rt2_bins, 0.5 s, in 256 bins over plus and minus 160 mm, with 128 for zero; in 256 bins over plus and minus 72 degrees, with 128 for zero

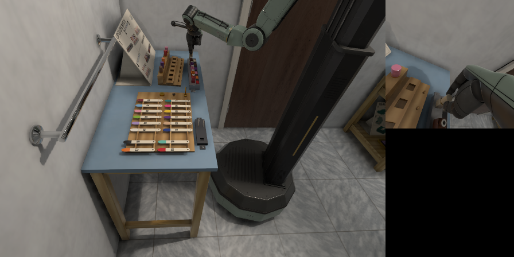R 534 -305 858, 1 0 -100, -11 -99 0, 5, tips 17 39 148, 22 72 150, 8 54 76, -14 52 68. Base. Camera 328 937 1415, 9 -71 -69, -98 -18 6

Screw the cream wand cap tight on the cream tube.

0 128 129 128 128 128 61 255 129 128 128 128 128 128 128 128 128 128 128 128 128 128 128
